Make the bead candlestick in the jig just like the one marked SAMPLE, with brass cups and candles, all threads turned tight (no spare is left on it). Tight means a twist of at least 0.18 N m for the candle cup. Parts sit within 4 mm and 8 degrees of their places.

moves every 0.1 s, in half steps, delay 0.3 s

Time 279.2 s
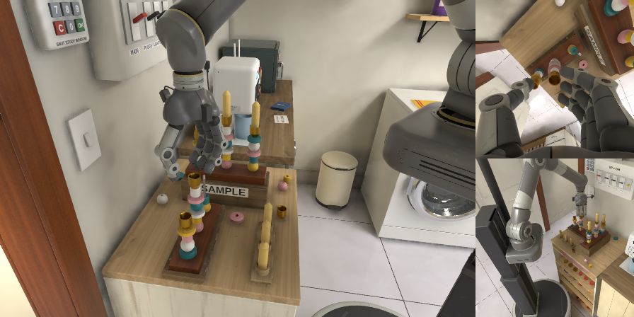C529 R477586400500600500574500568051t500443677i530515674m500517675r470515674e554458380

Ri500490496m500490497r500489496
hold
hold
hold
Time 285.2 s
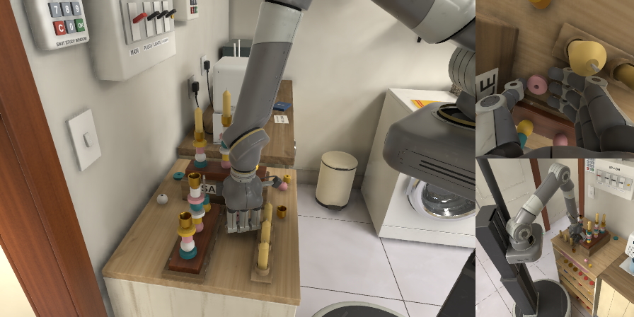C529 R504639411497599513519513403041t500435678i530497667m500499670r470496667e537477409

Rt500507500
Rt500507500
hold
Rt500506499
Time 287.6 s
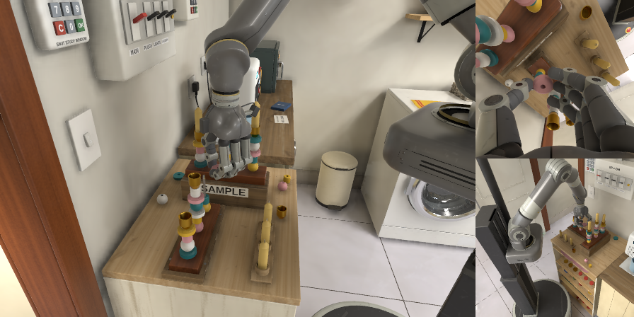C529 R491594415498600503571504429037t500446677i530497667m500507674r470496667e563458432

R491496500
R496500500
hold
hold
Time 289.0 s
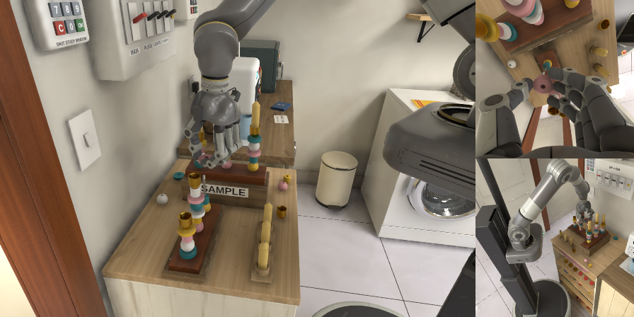C529 R486593416496600501583504445037t500446677i530497667m500507674r470496667e562460435

R496528505497500499500
R498522501
R500520500
R502522499
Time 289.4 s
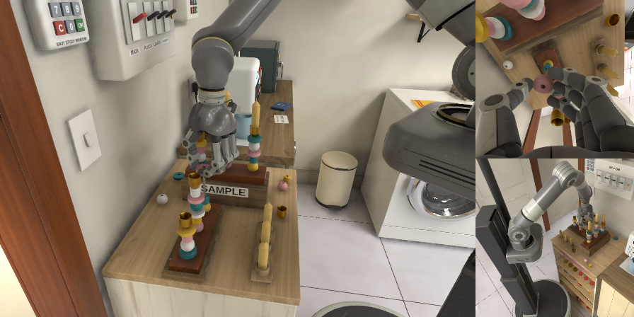C529 R484600417497600498583501445037t500446677i530497667m500507674r470496667e558466439

R502526499
R500540500501500502500
R500554500
R500554500
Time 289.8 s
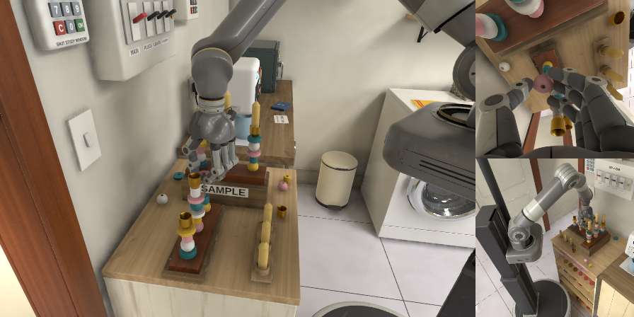C529 R484605417497600497583501445037t500446677i530497667m500507674r470496667e556469439

R500544500
R500526500
R500510500
R501502502
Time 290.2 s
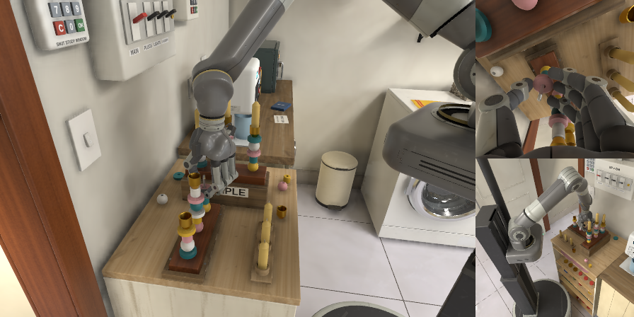C529 R484617417497600498583502445037t500446677i530497667m500507674r470496667e551475440

hold
hold
R500500500
Rt500492500m500503502
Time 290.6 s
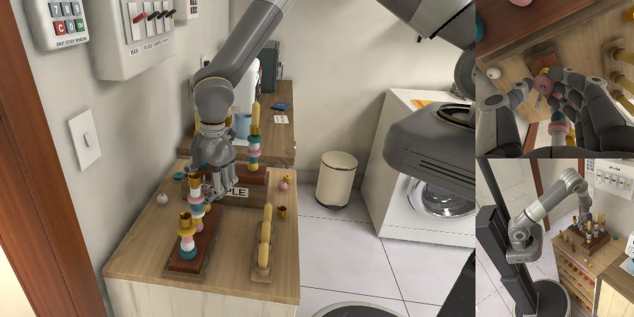C529 R484618417496600498583502445037t500446677i530497667m500507674r470496667e550476440

hold
Rt500492500m500504502
Rt500492499m500501501
Rt500492499
Rt500492499m500499500
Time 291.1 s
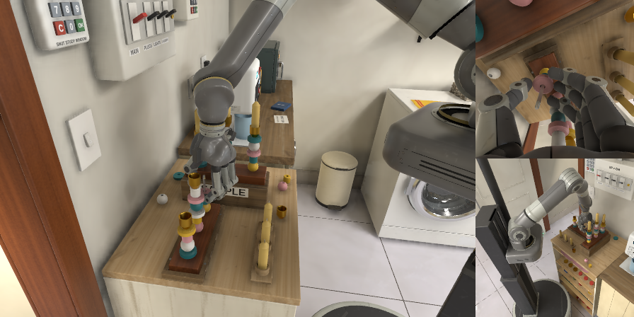C529 R484618417496600498583502445045t500441677i530497667m500509676r470496667e550476440

Rt500493499
Rt500494499m500499500
Rt500495499
Rt500496500
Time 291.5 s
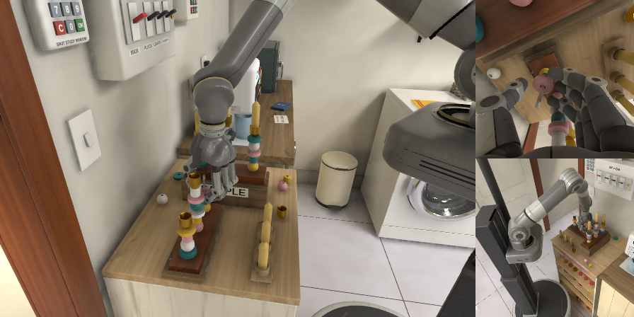C529 R484618417496600498583502445053t500433676i530497667m500509677r470496667e550476440

hold
Rt500498500
Rt500497500
R500498500t500513500i500526509m500520501r500527509
R500486500t500521500i500535511m500523502r500536511
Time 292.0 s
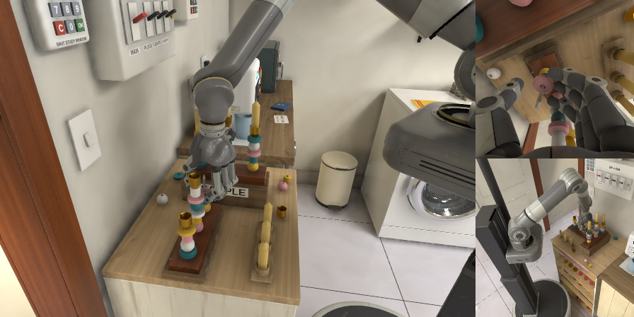C529 R484618417496600498583502445059t500426676i530497667m500509677r470496667e550476440

R500468500t500521500
R500440500t500516500
R501416502499502498500t500511500r500506501
R500410504499508498500t500512500i500502500
R498418510500518500500t500512500
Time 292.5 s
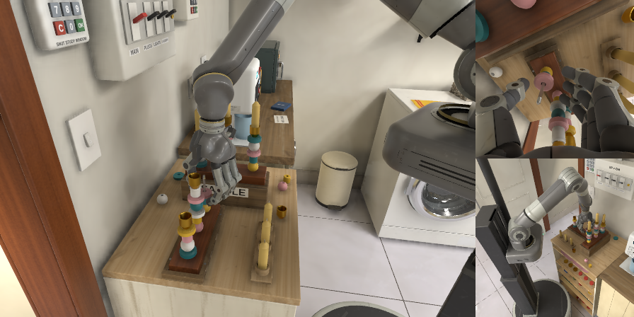C529 R484610417496600498583502445062t500445676i530530678m500530678r470530678e554471439

R488436520500536500500t500512500
R475456529499554498500t500508500
R453482530496562502500t500502499i500498499m500499499r500499499
R434506524496564505500t500503500i500500499m500500499r500501500
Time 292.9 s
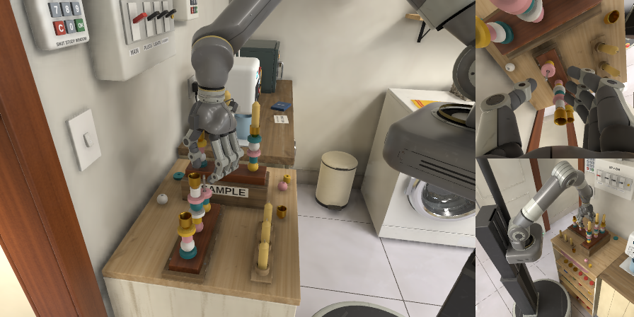C529 R484594419495600498577503436052t500456676i530531678m500531678r470531678e562462437

R425534517495562507500i500499500m500499500r500499500
R423558517498558513500t500506499i500499500m500499500r500498500
R433576518498548517500t500508499i500497500m500497500r500496500
R442584520500540521500t500501500i500501500m500501500r500501500
